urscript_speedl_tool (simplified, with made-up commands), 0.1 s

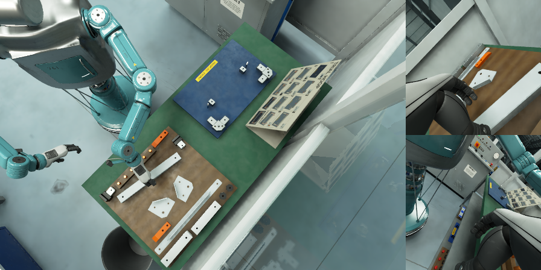R -615 1095 162, 0 100 0, 81 0 59, 63, tips 15 8 124, 21 86 125, 4 86 126. L -255 1106 67, 0 100 0, -61 0 79, 53, tips 15 -13 124, 21 -81 126, 4 -81 125. Base. Camera 1201, 0 97 23, 100 0 0

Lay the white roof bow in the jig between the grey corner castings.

right: speedl(in_tool([0.000, 0.000, 0.000, 0.00, 0.00, 0.00]), a=5)
right: rq_move(88)
right: set_thumb([0.000, 0.000, 0.000])
right: set_index([0.000, 0.000, 0.000])
right: set_middle([0.000, 0.000, 0.000])
left: speedl(in_tool([0.005, -0.003, 0.041, 0.00, 0.00, 0.00]), a=5)
left: rq_move(114)
left: set_thumb([0.000, 0.000, 0.000])
left: set_index([0.000, 0.000, 0.000])
left: set_middle([0.000, 0.000, 0.000])
set_base([0.000, 0.000, 0.00])
